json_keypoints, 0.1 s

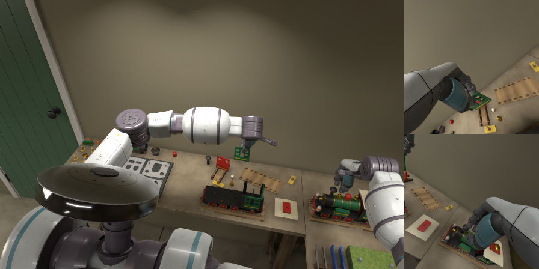R 600 -682 257, 0 0 -100, 100 1 0, 13, tips 22 41 153, 34 75 155, 9 74 154. L 741 -287 255, 6 19 -98, -100 5 -5, 0, tips 22 -48 152, 34 -67 154, 9 -69 154. Base. Camera -212 -284 1115, 75 15 -64, 21 -98 1
{"right": {"points": [599.9, -681.6, 376.9, 583.8, -681.9, 256.9, 616.5, -681.5, 256.9], "thumb": [21.5, 41.3, 152.8], "index": [33.9, 74.6, 154.7], "middle": [9.3, 74.4, 154.5]}, "left": {"points": [733.8, -309.1, 373.2, 730.8, -286.2, 255.0, 750.8, -287.2, 256.0], "thumb": [21.5, -47.8, 152.4], "index": [33.7, -67.1, 154.0], "middle": [8.6, -68.6, 153.9]}, "base": [0.0, 0.0, 0.000]}

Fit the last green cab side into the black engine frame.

{"right": {"points": [599.8, -681.5, 376.3, 583.6, -681.7, 256.3, 616.4, -681.4, 256.3], "thumb": [20.8, 41.0, 152.9], "index": [33.9, 74.2, 154.7]}, "left": {"points": [686.3, -347.2, 370.0, 681.3, -323.4, 252.1, 701.3, -323.4, 252.9], "thumb": [22.5, -57.6, 149.4], "index": [32.7, -62.1, 152.1], "middle": [8.2, -64.2, 152.0]}}
